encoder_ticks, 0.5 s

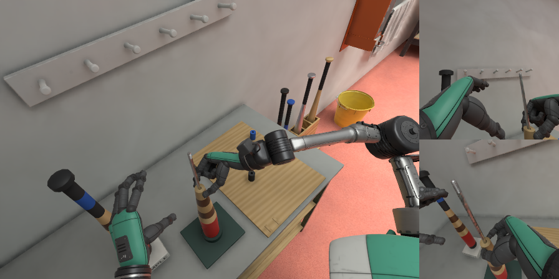R joints 133 41 -88 106 -89 49 -87, 538 55 330, -2 77 -64, 100 1 -1, 13, tips 15 27 124, 15 64 126, 6 45 63, -10 42 56, -22 41 51. L joints 80 75 -31 124 70 -31 60, 541 162 412, 55 -71 -44, -66 -5 -75, 96, tips 15 12 123, 21 -106 124, 4 -106 125, -13 -107 122, -28 -104 102. Torso joints 142. Base. Camera 265 175 839, 57 -35 -75, -63 -77 -11
3562,2515,1043,3258,1035,2603,1057,13,15,27,124,15,64,126,6,45,63,-10,42,56,-22,41,51,2961,2903,1694,3463,2843,1698,2732,96,15,12,123,21,-106,124,4,-106,125,-13,-107,122,-28,-104,102,142,0,0,2048

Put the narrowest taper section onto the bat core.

3559,2555,1060,3262,1069,2619,1011,19,15,22,124,15,68,126,6,45,63,-11,42,56,-21,41,51,2962,2902,1694,3464,2841,1696,2733,96,15,12,123,21,-106,124,4,-106,125,-13,-107,122,-28,-104,102,142,0,0,2048
